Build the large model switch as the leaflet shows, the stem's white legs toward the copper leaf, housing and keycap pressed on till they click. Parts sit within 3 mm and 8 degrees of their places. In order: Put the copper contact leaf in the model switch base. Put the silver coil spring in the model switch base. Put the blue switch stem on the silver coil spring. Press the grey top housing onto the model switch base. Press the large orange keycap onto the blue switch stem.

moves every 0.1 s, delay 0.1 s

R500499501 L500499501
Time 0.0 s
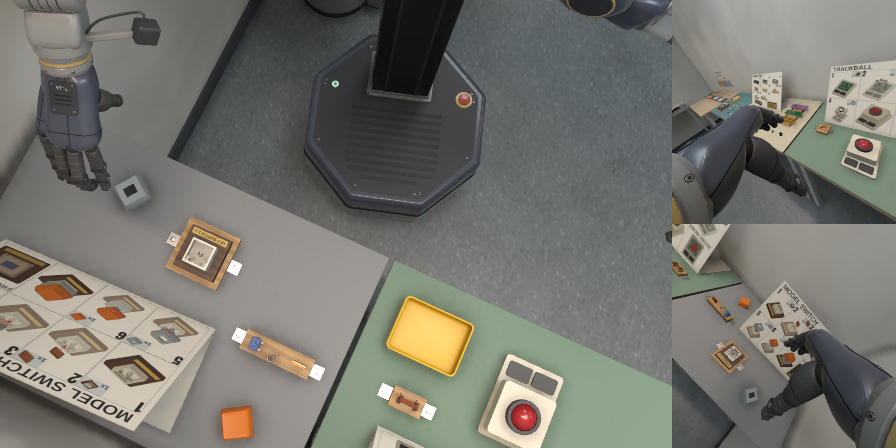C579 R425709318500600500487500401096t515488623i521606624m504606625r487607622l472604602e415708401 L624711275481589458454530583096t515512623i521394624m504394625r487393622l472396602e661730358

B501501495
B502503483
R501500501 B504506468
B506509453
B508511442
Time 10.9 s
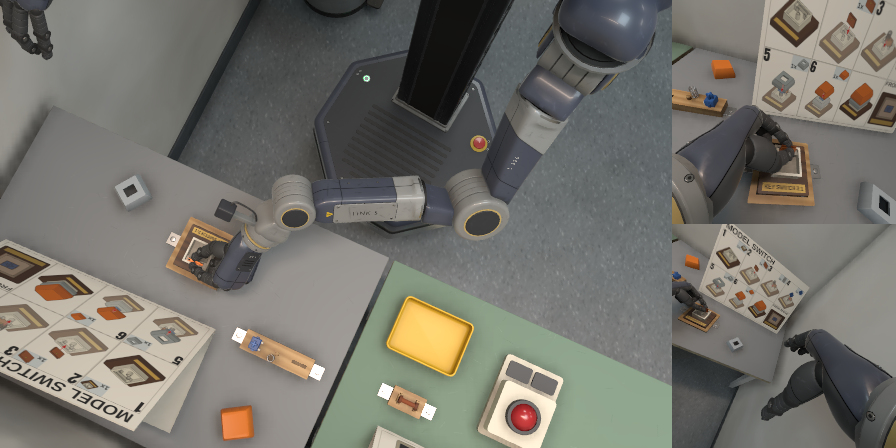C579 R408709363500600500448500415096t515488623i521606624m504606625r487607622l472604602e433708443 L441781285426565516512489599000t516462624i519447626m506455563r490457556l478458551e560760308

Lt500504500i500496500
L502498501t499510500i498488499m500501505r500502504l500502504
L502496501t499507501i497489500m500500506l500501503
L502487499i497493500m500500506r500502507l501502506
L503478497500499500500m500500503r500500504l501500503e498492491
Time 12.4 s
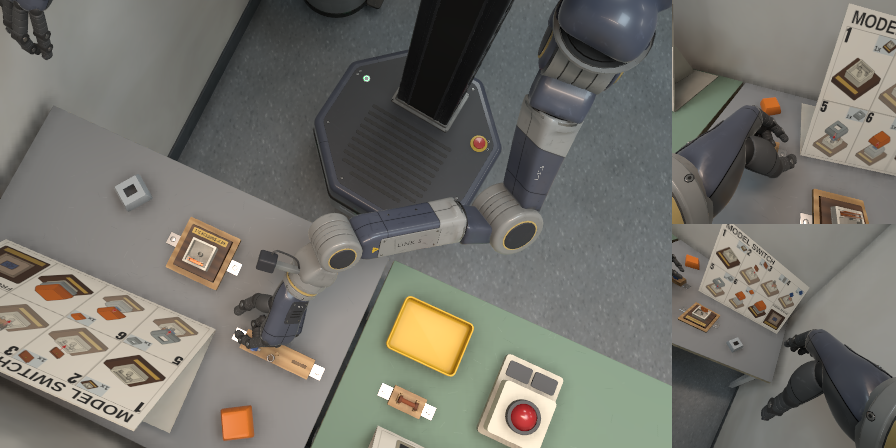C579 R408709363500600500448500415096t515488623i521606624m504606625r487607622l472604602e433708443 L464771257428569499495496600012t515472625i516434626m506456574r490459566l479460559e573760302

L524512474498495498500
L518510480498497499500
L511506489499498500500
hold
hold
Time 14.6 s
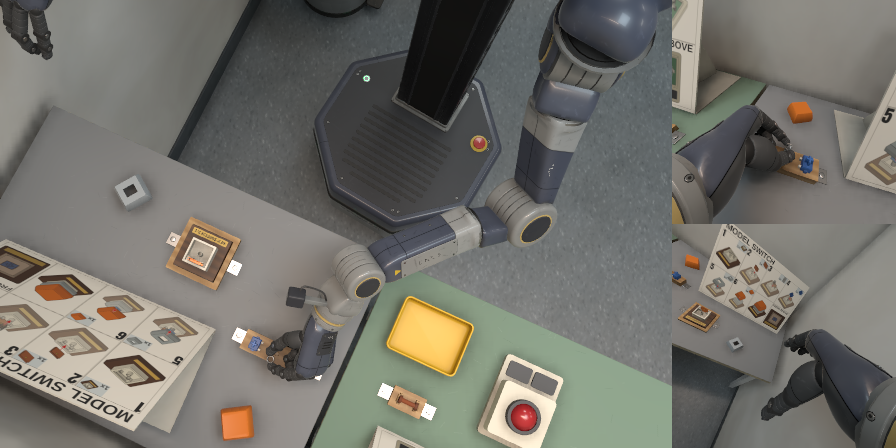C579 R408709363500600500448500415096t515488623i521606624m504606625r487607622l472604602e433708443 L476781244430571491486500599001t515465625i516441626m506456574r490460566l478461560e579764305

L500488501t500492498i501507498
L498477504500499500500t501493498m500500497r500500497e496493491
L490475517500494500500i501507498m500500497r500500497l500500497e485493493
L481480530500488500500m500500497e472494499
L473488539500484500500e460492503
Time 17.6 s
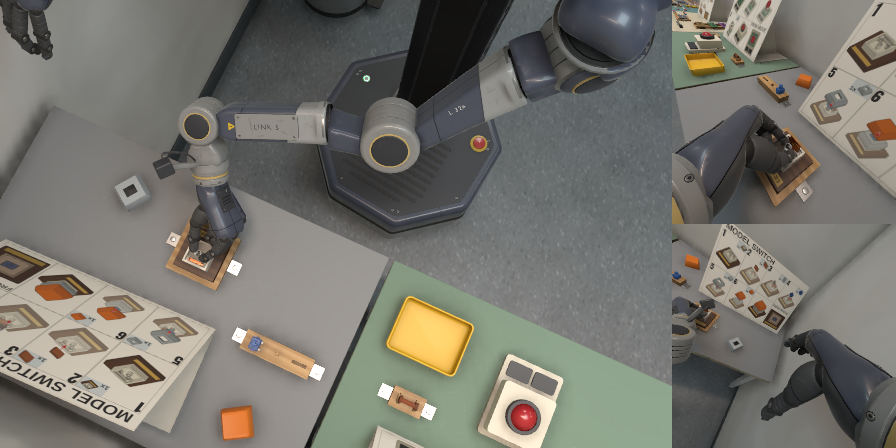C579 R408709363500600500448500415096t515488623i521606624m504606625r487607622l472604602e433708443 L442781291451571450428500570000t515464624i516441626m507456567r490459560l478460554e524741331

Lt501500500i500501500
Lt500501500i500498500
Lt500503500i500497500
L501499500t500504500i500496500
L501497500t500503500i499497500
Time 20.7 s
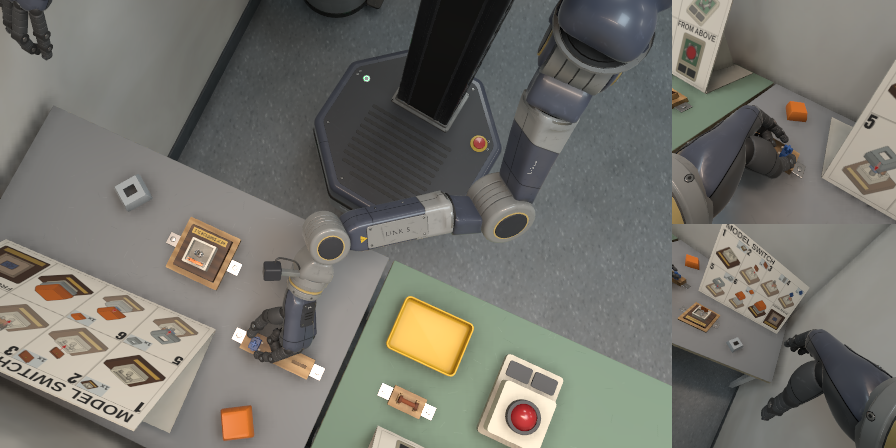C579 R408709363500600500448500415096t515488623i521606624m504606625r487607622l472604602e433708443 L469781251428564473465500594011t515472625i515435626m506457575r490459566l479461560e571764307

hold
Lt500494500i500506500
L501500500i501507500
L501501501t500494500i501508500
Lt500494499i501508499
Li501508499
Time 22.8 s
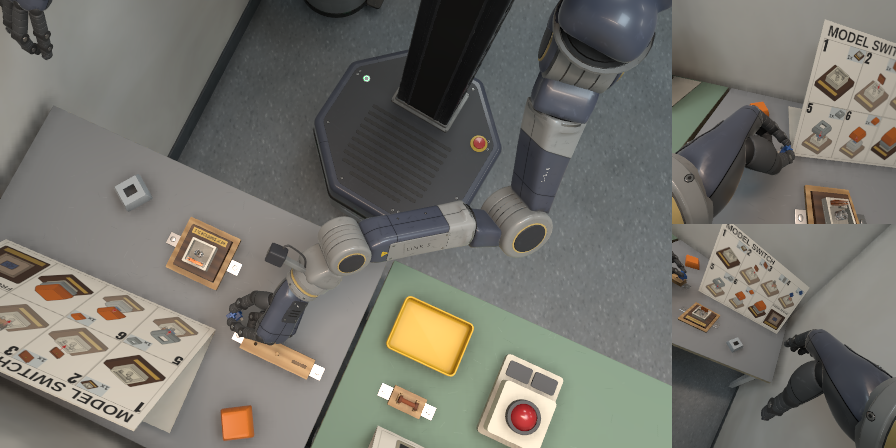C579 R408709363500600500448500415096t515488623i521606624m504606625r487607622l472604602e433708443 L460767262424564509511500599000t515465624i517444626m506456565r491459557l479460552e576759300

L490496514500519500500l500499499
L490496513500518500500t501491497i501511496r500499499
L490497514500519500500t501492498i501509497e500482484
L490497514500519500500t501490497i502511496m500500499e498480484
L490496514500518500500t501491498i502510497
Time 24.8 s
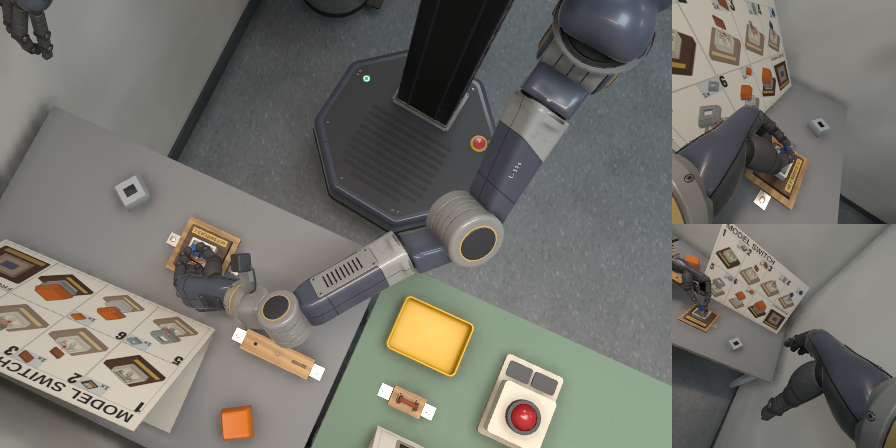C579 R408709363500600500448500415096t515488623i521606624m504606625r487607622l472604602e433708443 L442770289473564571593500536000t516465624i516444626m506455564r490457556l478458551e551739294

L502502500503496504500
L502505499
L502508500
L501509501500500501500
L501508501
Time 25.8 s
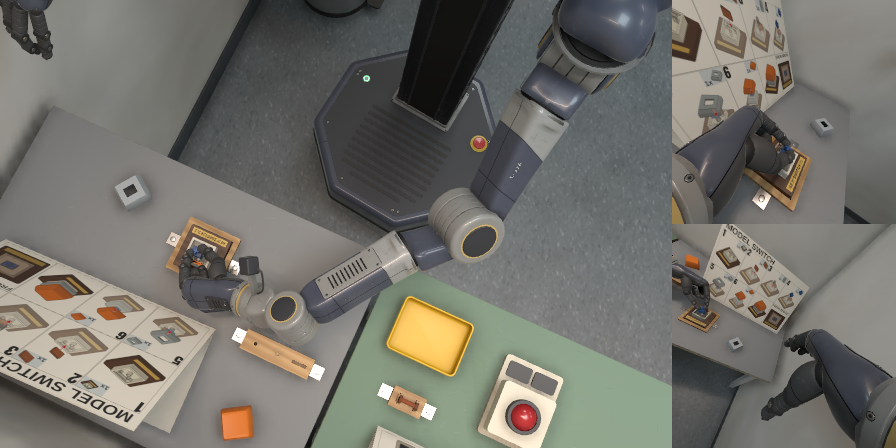C579 R408709363500600500448500415096t515488623i521606624m504606625r487607622l472604602e433708443 L442775288468561572592503539000t516465624i516444626m506455564r490457556l478458551e552743296

Ri498500500m500485500r500492501l500499501
Ri496500500m500453485r500462496l502480507
Ri495500500m501444465r502437471l505448499
Rm502456453r502445450l507437472
Ri498500500m502481463r502471450l505456452
Rr501494471l502485459
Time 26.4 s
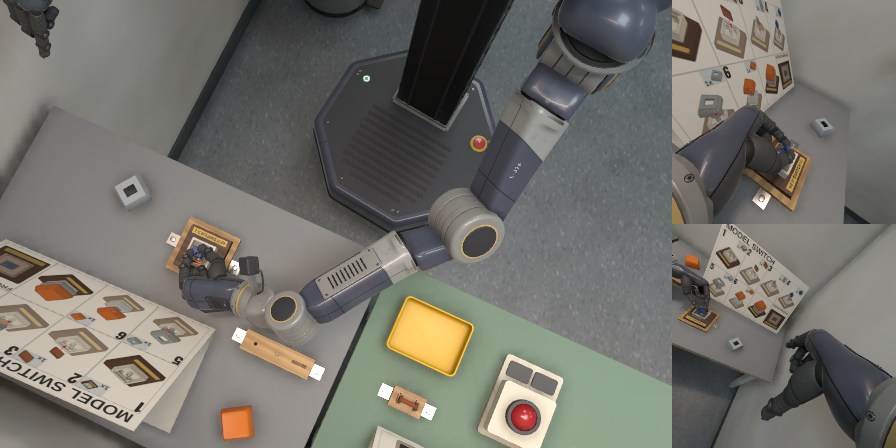C579 R408709363500600500448500415074t515488623i516605624m505549594r489546596l476554602e433708443 L442775288468561572592503539000t516465624i516444626m506455564r490457556l478458551e552743296

Rl500500480
Rr501501497
R501505497498501499500t500508501i499492501m500500499l501500498 L501500500t500496499i501504499
R501517491495503496500t500512501i499489501 Lt499500500i500501500
R500529485493506492500t500513501i500488501 Lt500502500i500498500
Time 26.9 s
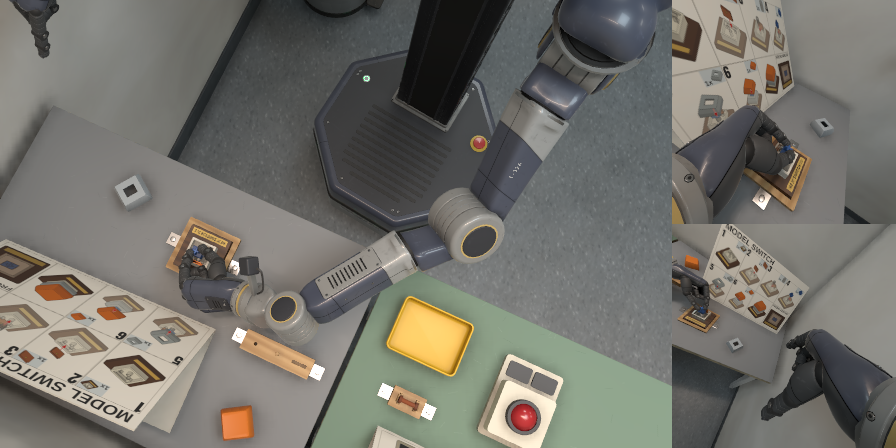C579 R408710362501600499447500415070t515489623i515604624m506544575r490540567l478539560e433709443 L442775288468561572592503539000t516465624i516444626m506455564r490457556l478458551e552743296

R498538480491507490500t500513500i500488500 L501500501t500503500i500497500
R498543478489508490500t500507501i500492501e508540496 Lt500504500i499496500
R499544478488508490500t501525499i502475499m500500497r499500497l500501498e512541496 Lt500508500i499490499m500500502r500501502l500501501
R499543478488508489500t500507500i500494500m500500499r499500500l500500499e514542493 L502493501t499509500i499489499m500502504r500501504l500502504
R499543478489509489500t501524496i502478496m500500498r500500498l500500498e516542491 L502483501t499506500i499490499m500501503l500501503
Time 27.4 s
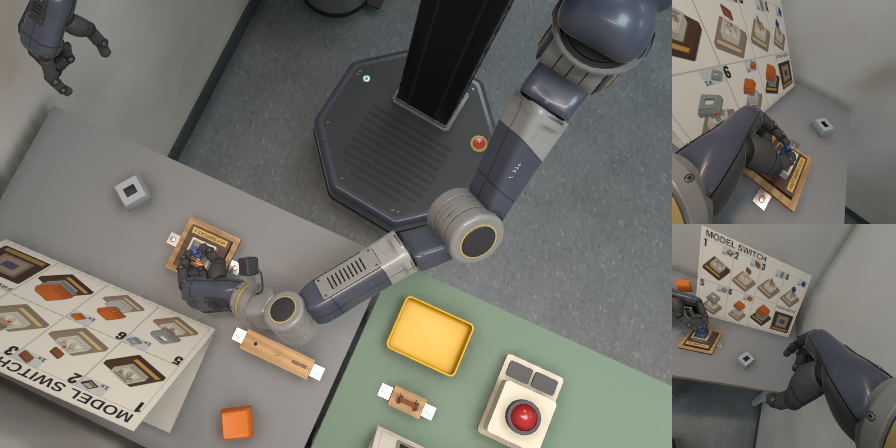C579 R407733349519596478435495424031t516515625i516577626m506544573r490541565l479539559e438734440 L442775288468561572592502539010t516471624i516438625m506455565r490458557l478459552e552743296

R499544478489509490500t499490500i499511500m500500502r500500501l500500501e519541490 L508475498500498500500t499499500i499497500m500502505r500501506l501501505e513495489
R500544477489508490500r500500501e522539489 L518473496500494500500i500502500m500502504l501501504
R500544477489508489500e523537487 L530479493500490500500m500502504r500501505l501501504
R500544478489508489500e525535486 L540489491500486499500i500503500m500500502
R500544478489509490500e526532485 L546495490501483499500t500499500m500499502l500500502
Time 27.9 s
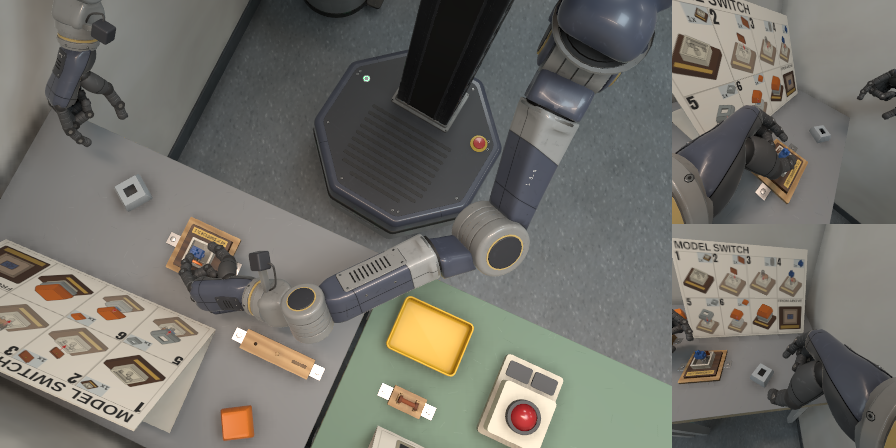C579 R407755337532584456424496435039t515510625i515584625m506544574r490540566l478539559e447751435 L449765286462562569588502547012t515473624i515433625m506459571r490459564l479461558e564744291

R500545477489509490500e526529484 L547496490501483500500r500500501l500500501
R500541479490508490500 L547496491500483500500
R499534484492506492500 L547496491500483499500m500499502
R500522490494504495500 L547497490500483499500
R501509496 L546497490500484499500
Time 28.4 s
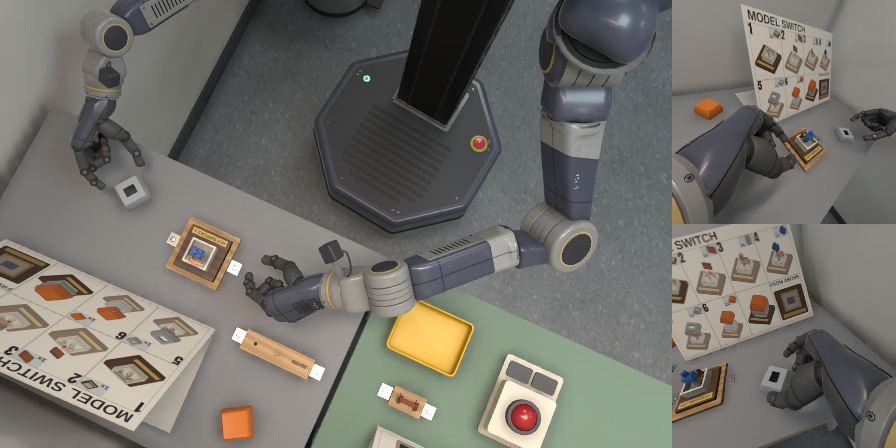C579 R406778324539567437415500447042t515508625i515585625m506544574r490540566l478539559e460765426 L473763279442562552568501574011t515472624i515434625m506458572r490460566l479461560e593755295

L546497490501484499500m500499501
L546498490501483499500e525517532
L546498490500483499500e521516534
L546499490500483498500e516516536
L546499490500483498500e511515537
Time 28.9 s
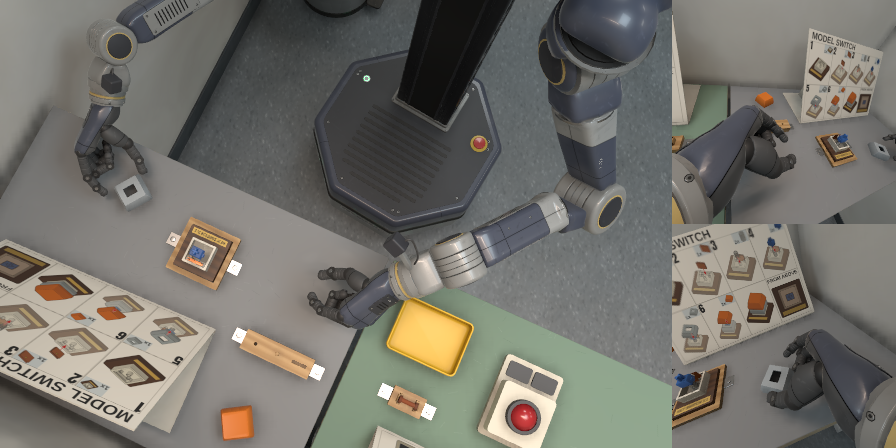C579 R406780323539564434414500449042t515508625i515585625m506544574r490540566l478539559e462767425 L498761272428562531540501592011t515472624i515435625m507457574r490460566l479461560e609765313

L546499490500483498500e506514537
L542499490500485498500
L536499492501487499500
L525500495501491499500
L511501498
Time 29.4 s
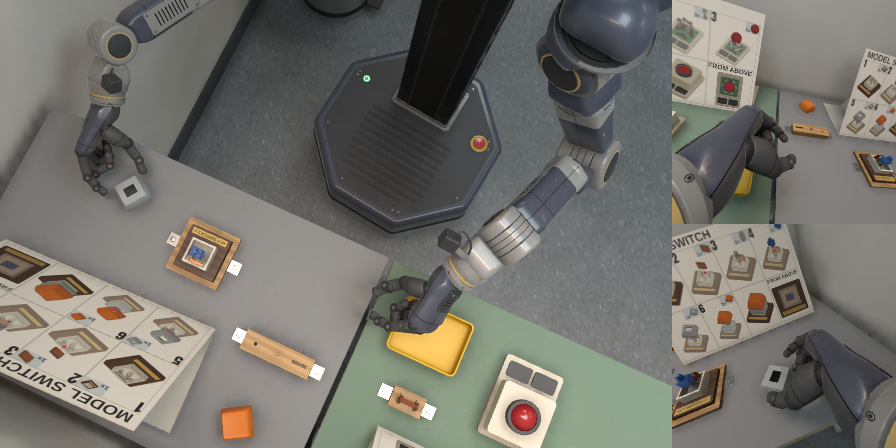C579 R406780323539564434414500449042t515508625i515585625m506544574r490540566l478539559e462767425 L521760266423564508510500599011t515472624i515435625m507457574r490460566l479461560e612773333

hold
hold
hold
L501499501
hold
R501498501
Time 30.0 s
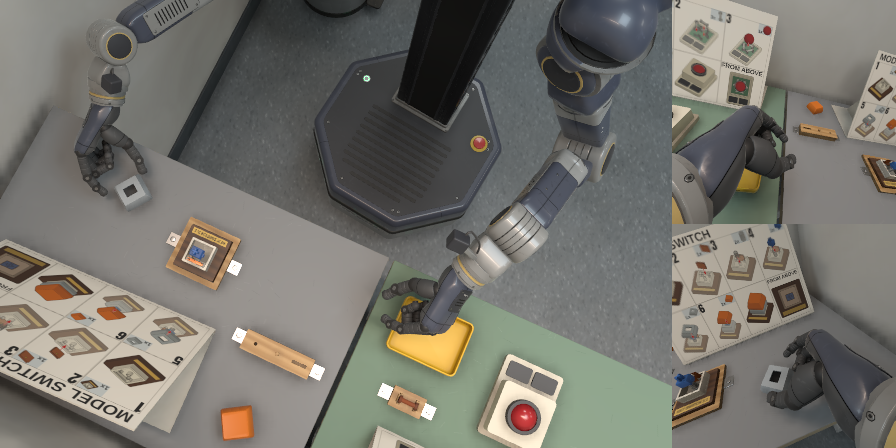C579 R406780323539564434414500449042t515508625i515585625m506544574r490540566l478539559e461767425 L524760265424564506507500600011t515472624i515435625m507457574r490460566l479461560e611773334

hold
hold
hold
R503506497
R505512493
R506514492
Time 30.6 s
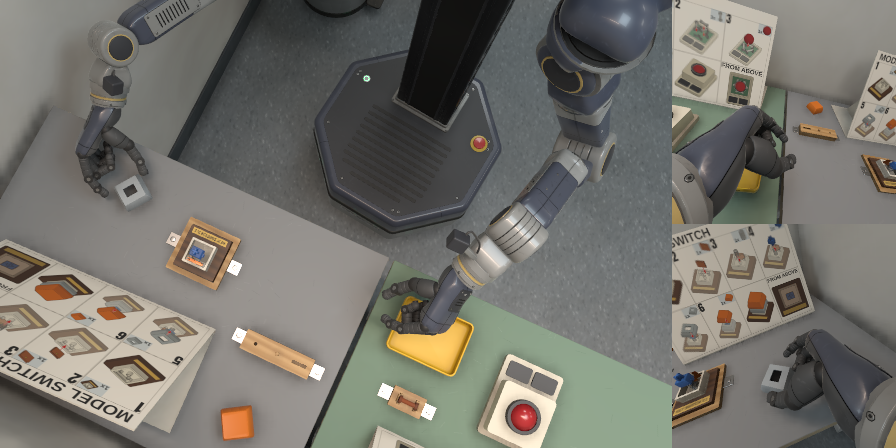C579 R407782322539564434414500449042t515508625i515585625m506544574r490540566l478539559e462767425 L524760265424564506507500600011t515472624i515435625m507457574r490460566l479461560e611773334

R505513494500501500500
R503508498
hold
hold
hold
R500500500t501505500i500495500
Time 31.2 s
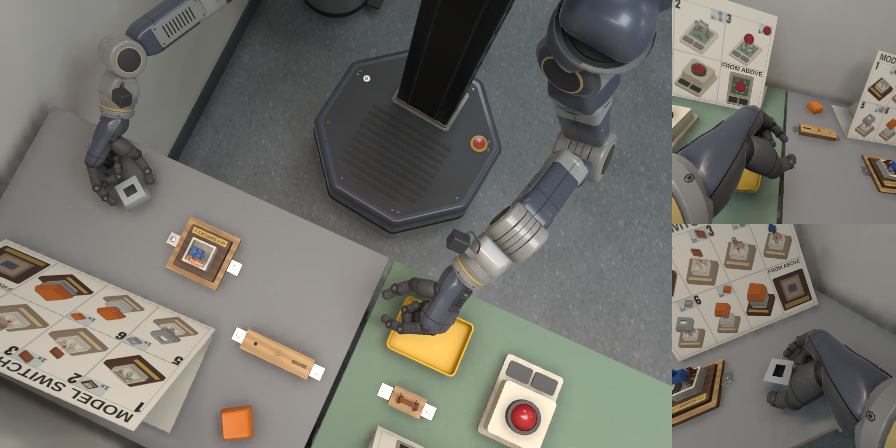C579 R408786320539564434414500450042t515508625i515585625m506544574r490540566l478539559e464769423 L524760265424564506507500600011t515472624i515435625m507457574r490460566l479461560e611773334

hold
R500500500t500505500i500495500
Rt500504500i500495500
Ri500495500
Rt500503500i500495500
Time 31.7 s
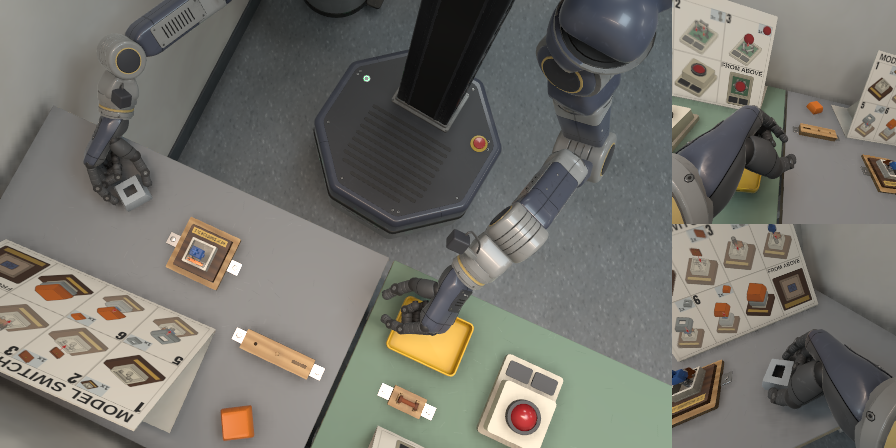C579 R408787320539564434414500450033t515514625i515579625m506544574r490540566l478539559e464769423 L524760265424564506507500600011t515472624i515435625m507457574r490460566l479461560e611773334

Rt500503500i500495500
R502497500t500499500i500498500
R504487499500502500500t500508499i500492499m500500499r500500499l500500499e497498503
R507477496500504500500t501517497i502484497m500500497r500500497l501500497
R515475490500510500500t502525495i503478494
R523478484500516500500t502523495m500500497r500500497
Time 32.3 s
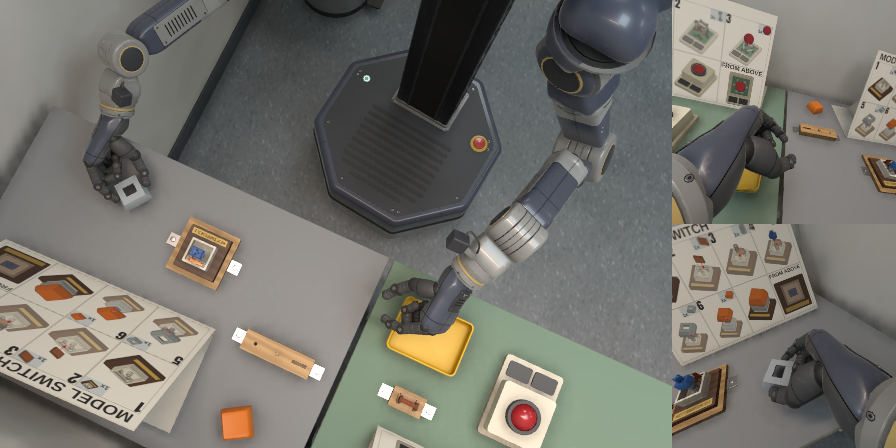C579 R409782319537564433412500452028t515516624i515574625m506544573r490540565l478539558e463768424 L524761265424564506507500600011t515472624i515435625m507457574r490460566l479461560e611773334

R526483482500518500500t502524495i502477494m500500497r500500497l501500498
R526486481500518500500m500500497l501500498
R525487481500519500500m500500497r500500497l500500498
R524488482500519500500m500500497r500500497l500500498
R524488483500519500500
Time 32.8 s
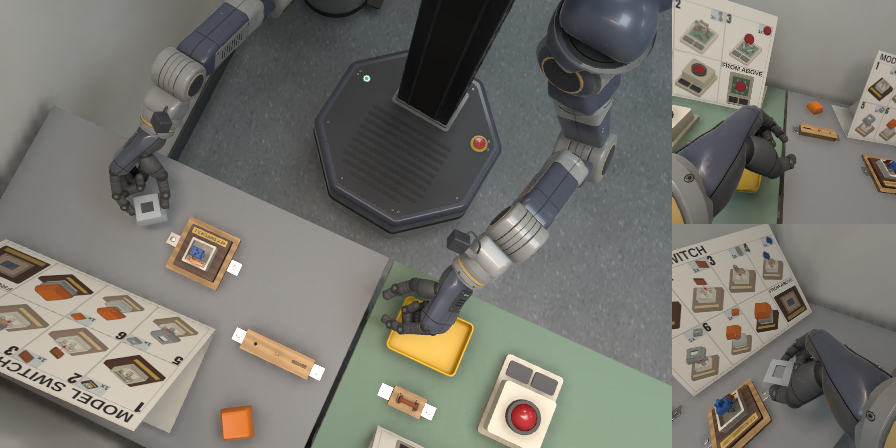C579 R422772308513565425401501483027t515517624i515573625m506544569r490540561l479539555e475775414 L524760265424564506507500600011t515472624i515435625m507457574r490460566l479461560e611773334

R524488482500519501500m500500497r500501497l500501498
R524487481500519501500
R524487481499519500500m500500497l500501498e474488465
R525488481499519500500
R525492481500518500500m500501498r500501499l500501499
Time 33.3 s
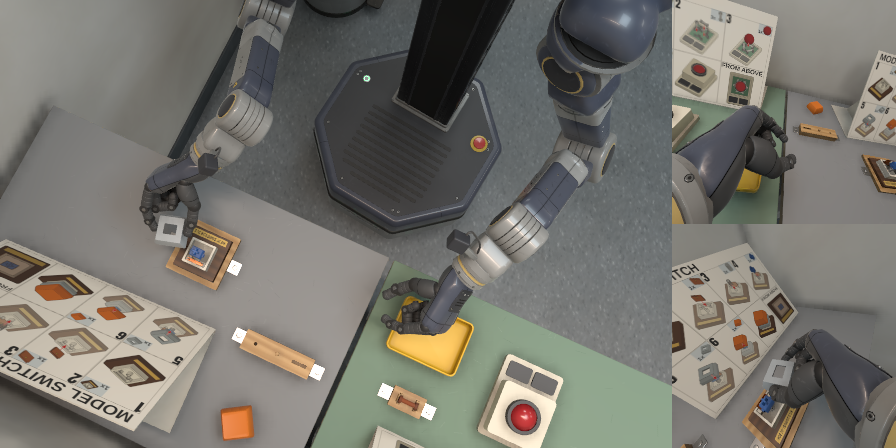C579 R434766298486564425402500519027t515517624i515573625m506544565r490541557l478540552e469773399 L524760265424564506507500600011t515472624i515435625m507457574r490460566l479461560e611773334

R520505485500514500500
R514518490500510500500
R507524496500505500500r499502499
R502523500
R501515501
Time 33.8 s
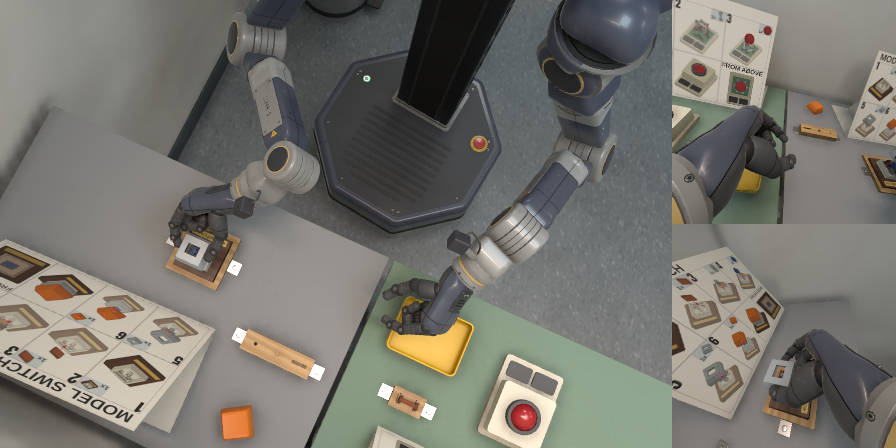C579 R442771291468564430409500541027t515517624i515573625m506545563r490542556l478541551e467769384 L524761265423564506507500600011t515472624i515435625m507457574r490460566l479461560e611773334

hold
hold
R500499501
hold
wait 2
R499500502
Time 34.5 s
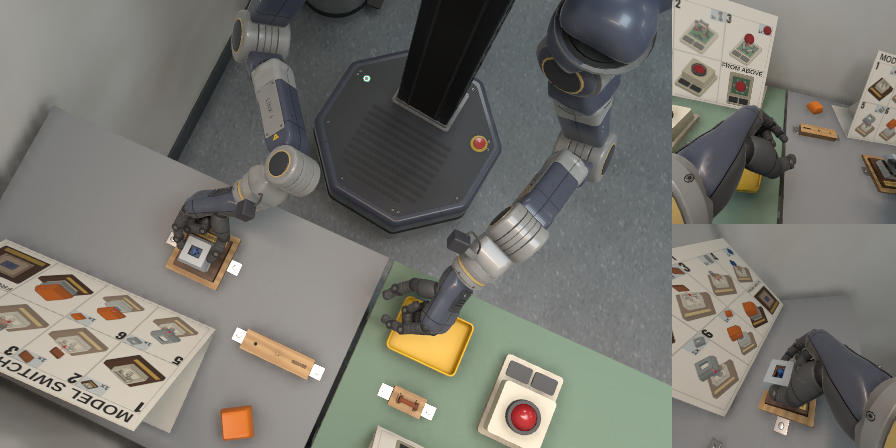C579 R442775291469564430409500541027t515517624i515573625m506545563r490543556l478541551e468770386 L524761265424564506507500600011t515472624i515435625m507457574r490460566l479461560e611773334

hold
R500499501
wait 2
R500501501500501500500e497498499
R500502502e497498499
R499503502
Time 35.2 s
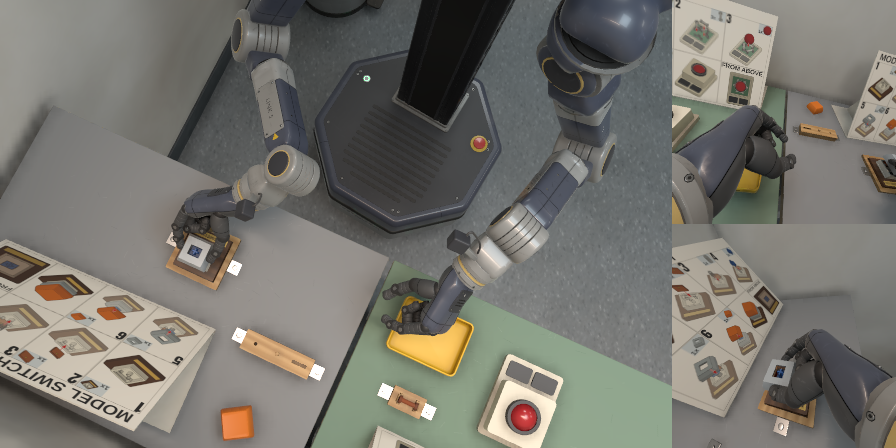C579 R442775291468564430409500541027t515517624i515573625m506545563r490543556l478541551e468770386 L524760265424564506507500600011t515472624i515435625m507457574r490460566l479461560e611773334

R500505501
R500506501
R500506501
R500505501
R501504501
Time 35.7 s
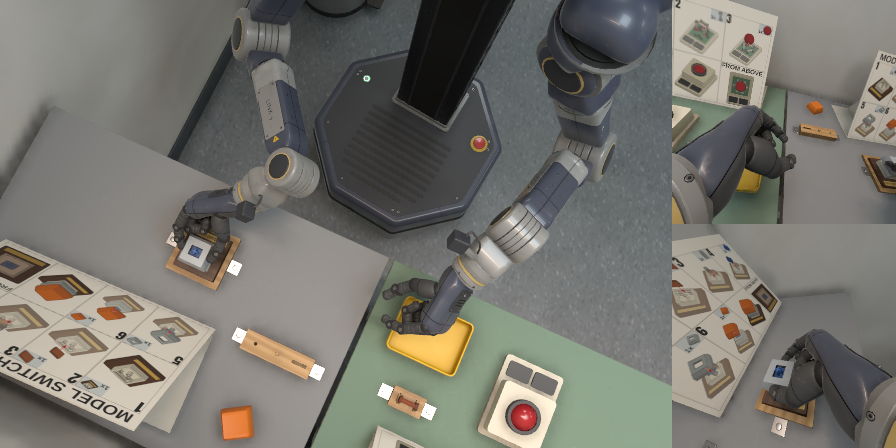C579 R442778291468564431409500542027t515517624i515573625m506545563r490543556l478541551e468771387 L524761265424564506507500600011t515472624i515435625m507457574r490460566l479461560e611773335

hold
R500501501
hold
hold
R500503500t501528493i504474493
R500507499t501532492i504471491
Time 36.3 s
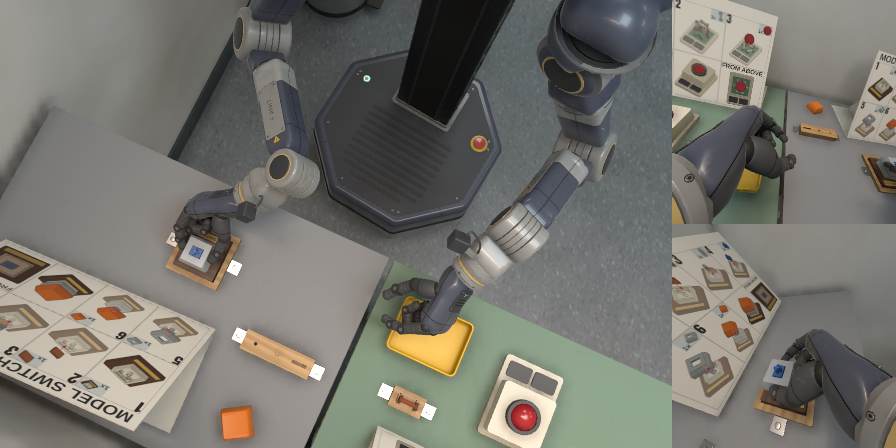C579 R442779291468564430409500542028t516517624i515573625m506545563r490543556l478541551e469771388 L524760265423564506507500600011t515472624i515435625m507457574r490460566l479461560e611773335

R499511498t501533491i504470490
R498514497501500500500
R498518497t501532491i503469490
R498521496
hold
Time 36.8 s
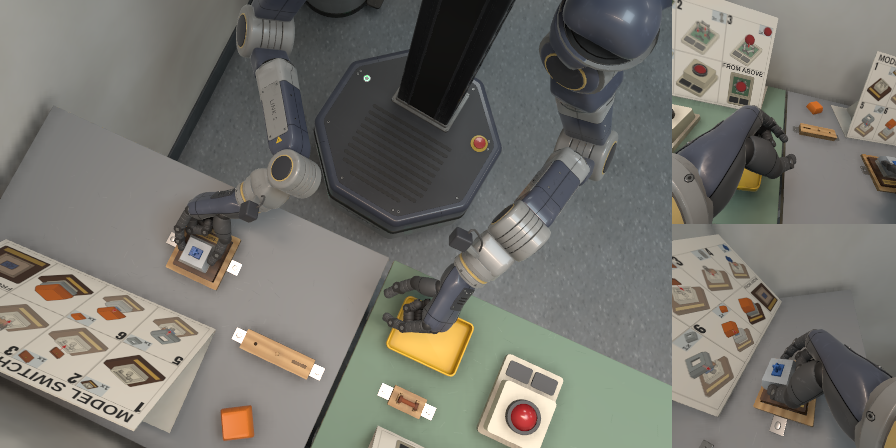C579 R442780291467562429409499542027t519517624i517573625m506545563r490543556l478541551e469771388 L524760266423564505507500600011t515472624i515435625m507457574r490460566l479461560e611773334

hold
R498513496
R499507498
R499502499
R500499500
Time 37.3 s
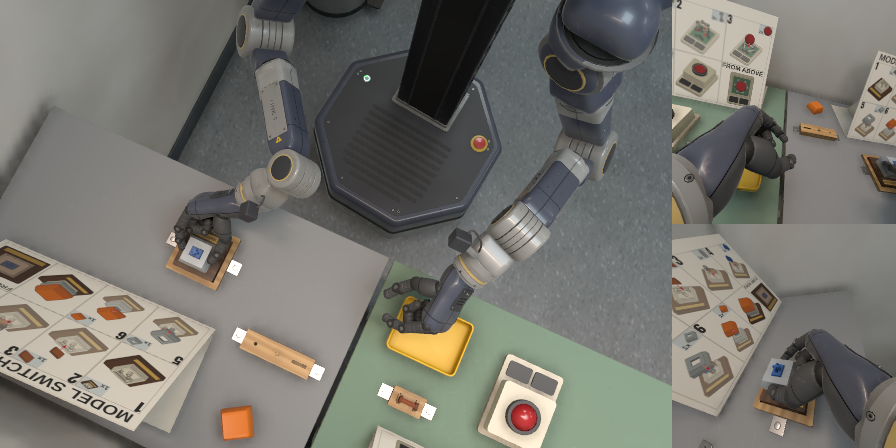C579 R442780291467563430409499542027t518517624i516573625m506545563r490543556l478541551e470772388 L524760265423564505507500600011t515472624i515435625m507457574r490460566l479461560e611773334

R501498501
R501497501
hold
Rt503532491
hold
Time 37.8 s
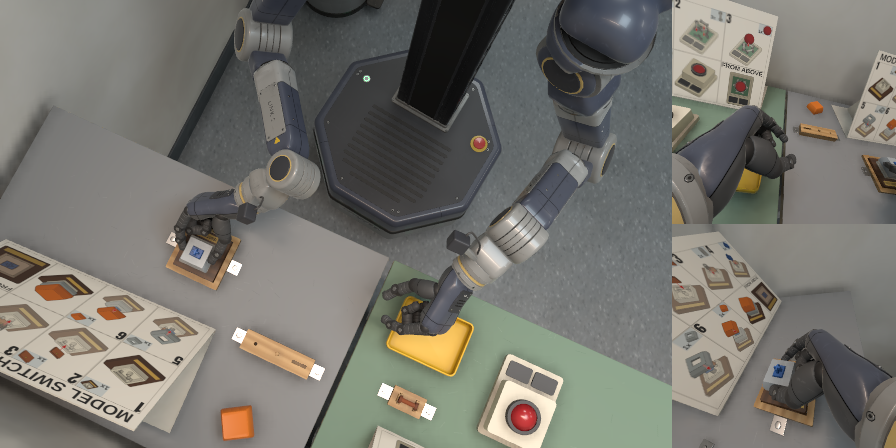C579 R442779291468565431409499542027t515517624i515573625m506545563r490543556l478541551e469771387 L524760265424564506507500600011t515472624i515435625m507457574r490460566l479461560e611773334

hold
hold
R500497501
R500496501
R500497501
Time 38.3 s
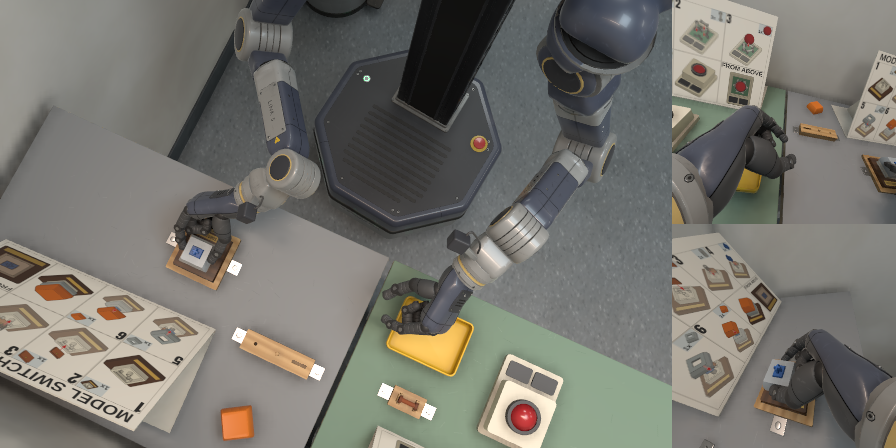C579 R442778291468564431409499542027t515517624i515573625m506545563r490543556l478541551e469771387 L524760265424564506507500600011t515472624i515435625m507457574r490460566l479461560e611773334

hold
hold
R499499501t504532491
hold
R499500501
R500501501
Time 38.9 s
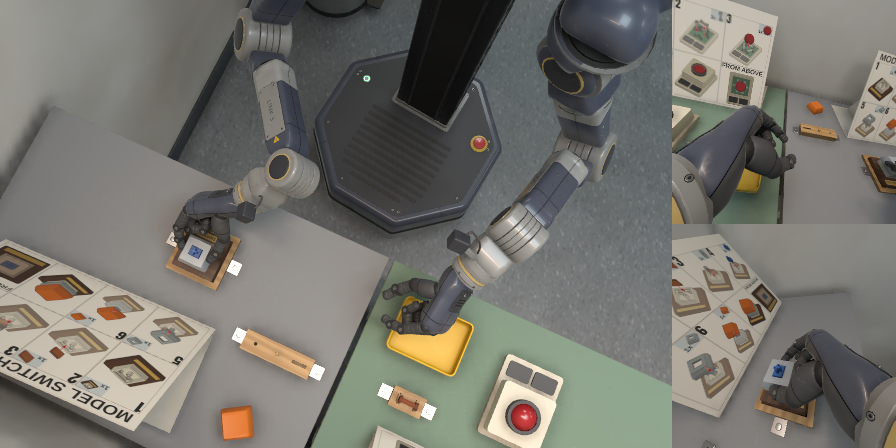C579 R441778291468564431409500542027t516517624i515573625m506545563r490543556l478541551e469771387 L524760265424564506507500600011t515472624i515435625m507457574r490460566l479461560e611773335

hold
hold
R500500501
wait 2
R500502500t504536489i505466488e497499499
R500505500t505539487i506464486e497499500
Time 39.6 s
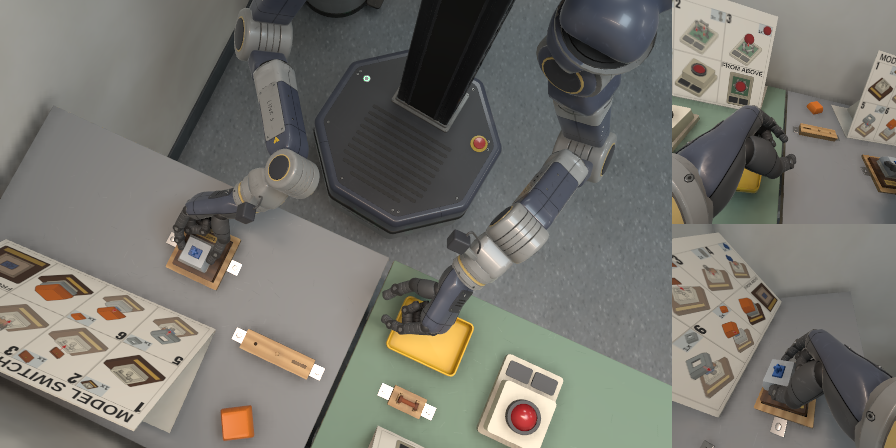C579 R441779291468564431409500542027t516517624i515573625m506545563r490543556l478541551e469771387 L524760265424564506507500600011t515472624i515435625m507457574r490460566l479461560e611773335

R499508499t505540486i506463485
R498513498
R498516497
R497519496t502540487
R497519495501501498500
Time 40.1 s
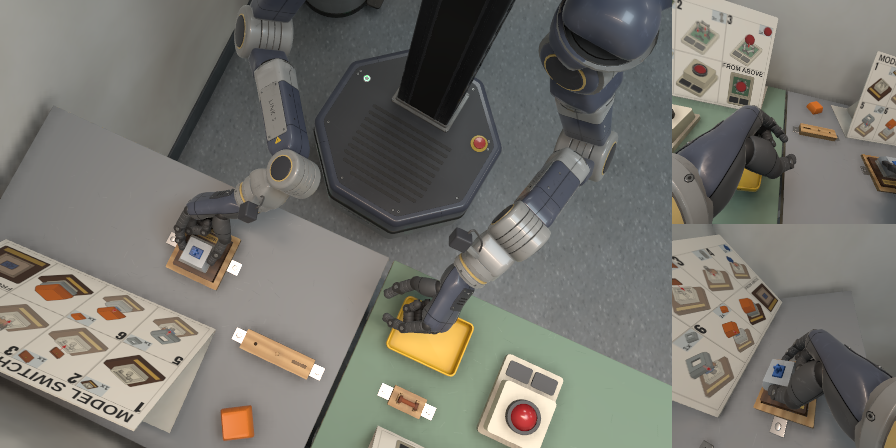C579 R441780291467563430409499542027t517517624i515572625m506545563r490543556l478541551e469771388 L524760266423564505507500600011t515472624i515435625m507457574r490460566l479461560e611773334

hold
hold
R497519495
R497521495
hold
R497520495
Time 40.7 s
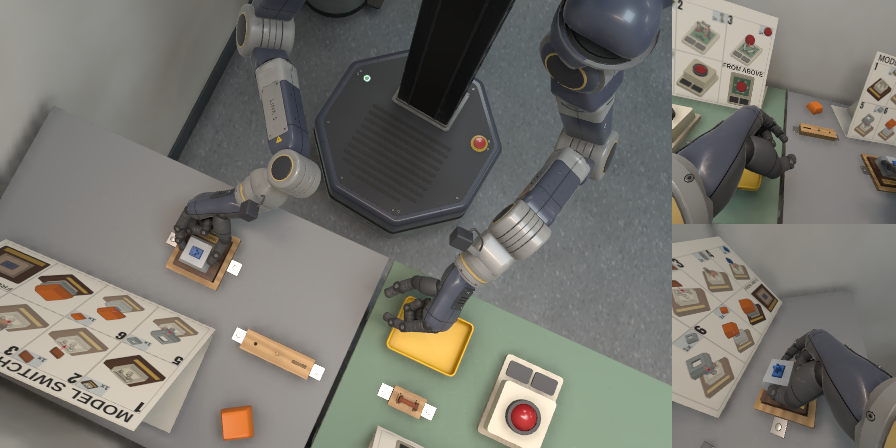C579 R441780291466561429409499542028t518516624i515572625m506545563r490543556l478541551e469771388 L525760266423564505507500600011t515472624i515435625m507457574r490460566l479461560e611773334

R498514496
R499508497
R499502499
R500498500
R500497501
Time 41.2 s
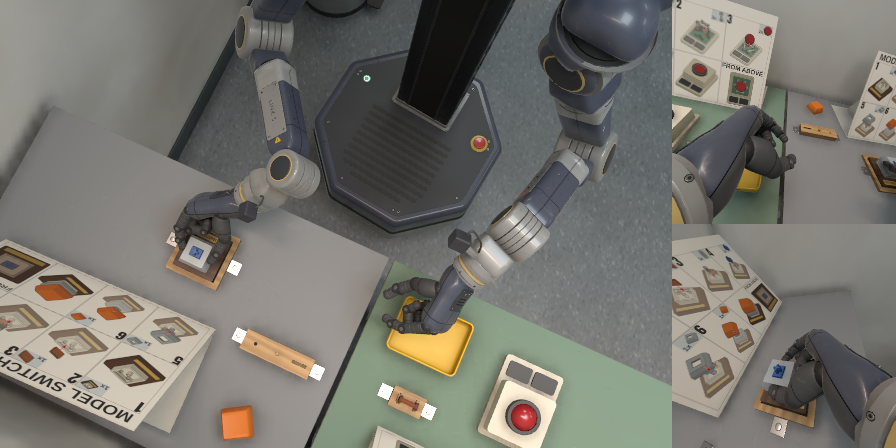C579 R441779291467563430409499542027t516516624i514572625m506545563r490543556l478541551e469771388 L524761265423564506507500600011t515472624i515435625m507457574r490460566l479461560e611773334

R501496501
hold
hold
R500498501
hold
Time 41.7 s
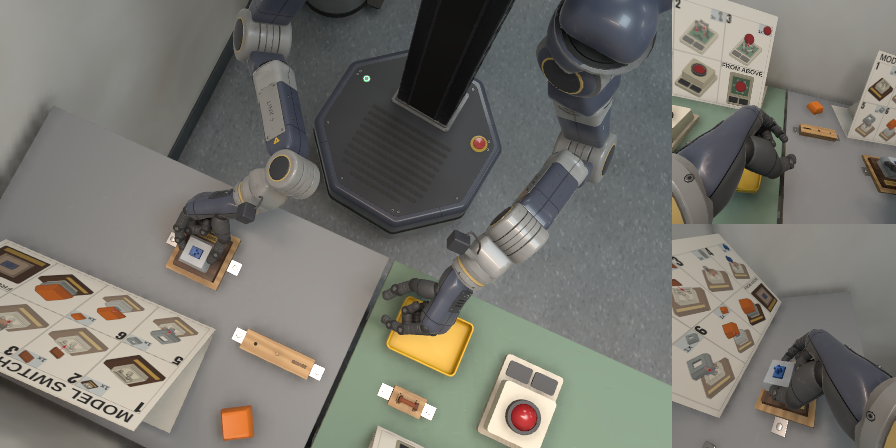C579 R441778291467564430409500542027t515517624i514572625m506545563r490543556l478541551e469771387 L524760265424564506507500600011t515472624i515435625m507457574r490460566l479461560e611773334

hold
hold
R500501502t505541487
R500503502
hold
hold
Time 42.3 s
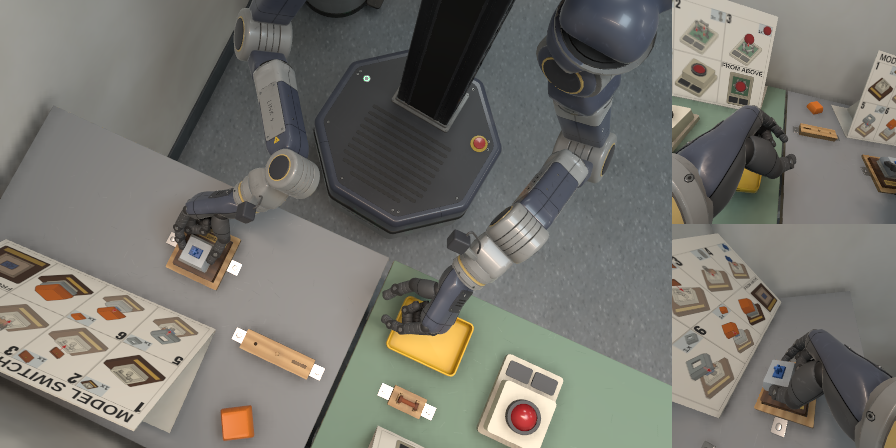C579 R441779291467564430409500542027t516517624i514572625m506545563r490543556l478541551e469771387 L524760265424564506507500600011t515472624i515435625m507457574r490460566l479461560e611773334

R500500501
hold
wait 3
R500500500
hold
hold
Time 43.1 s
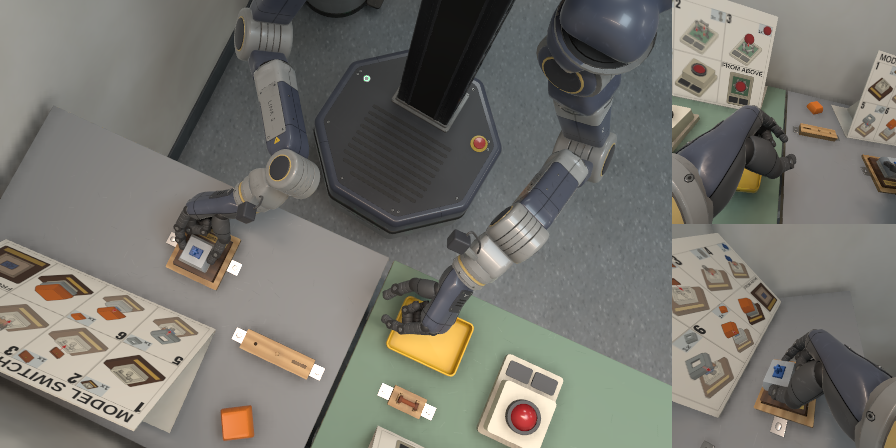C579 R441779291467564430409500542027t516517624i514572625m506545563r490543556l478541551e469771387 L524760265423564506507500600011t515472624i515435625m507457574r490460566l479461560e611773334

R500501501t503531492i505472491 L490503493500499501500t500505500i500495500
Rt501511498i502490498 L479507484500498501500t500513500i500487500
R500501500t500499500i500501500 L469511477500497501500t500521500i500479500e495492468
Rt500498500i499502500 L464512472500497501500t500519500i500482500e491490463
Rt500497500i499503500 L462512471499497502500t500512500e484490464
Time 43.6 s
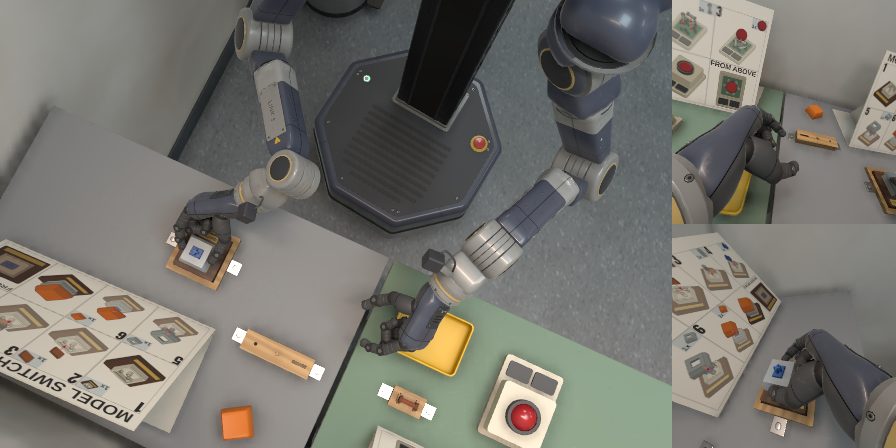C579 R441779291467564430409500542030t516515624i515574625m506545563r490543556l478541551e469771387 L513764257423563503504499600034t515487625i515419625m507456574r490460566l479461560e610771326

R500498501t500497500i499503500 L461512471499496502500e480490467
R500488501t500490499i500513500m500499505r500498504l500500503 L462512471500496502500e476488469
R498478502500499500500t499493500m500499506r500499503l500499503 L462512471500496502500e473487471
R490474505500497500500t499496500i501507500m500500507r500498507l501498506e489495500 L462512471499495502500e470487474
R478473508500495500500m500500506r500499504 L462512471499495502500
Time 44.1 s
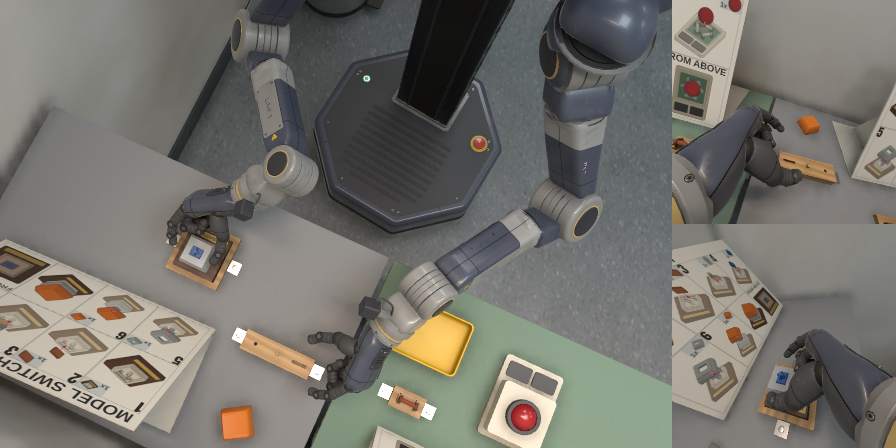C579 R441773291468564430409500541044t516506624i514586625m506544567r490542559l478541554e468770386 L492771240421561499498499600046t515495625i515412625m507456574r490460566l479461560e598765307

R466475512500491500500m500500505r500500504l500500503 L462512471500496501500
R459479515500489500500t500501500m500499504r500500502l500500502 L462513470500496501500
R463482514499490500500r500500502e490499520 L462512470499496502500
R471486511499492500500t500501500m500500501r500500502e490497515 L463512471499496502500
R485492506r500500502l501500501 L469510475500496501500
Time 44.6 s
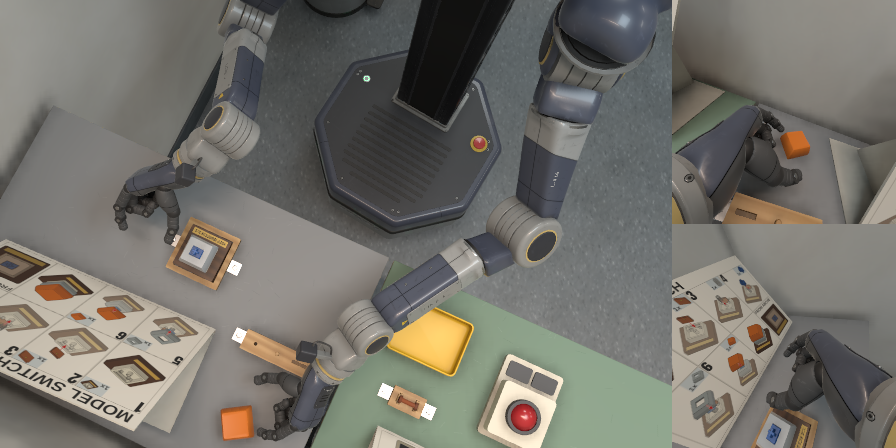C579 R422761297480564426403500526043t515507624i515586625m506543574r490541564l478540558e462770395 L470778223419558493491500600046t515495625i515412625m507456574r490460566l479461560e578756296

R496497503500499500500r500499501 L477508481500497501500
Rr500499501 L489504489
hold
hold
hold
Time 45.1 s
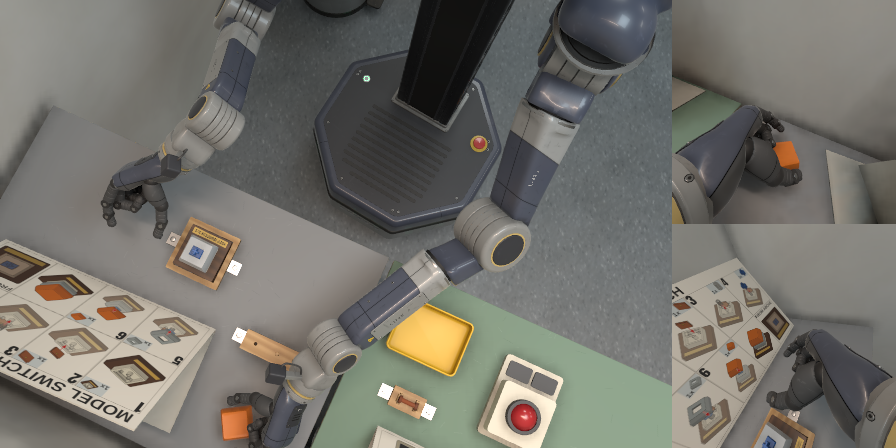C579 R420760298482564425403500523042t515507624i515586625m506544574r490540566l479540559e461769397 L461781216419557491488500599046t515495625i515412625m507456574r490460566l479461560e563748293

R501499500
hold
L501503501
L501510501
L501515502499499500500
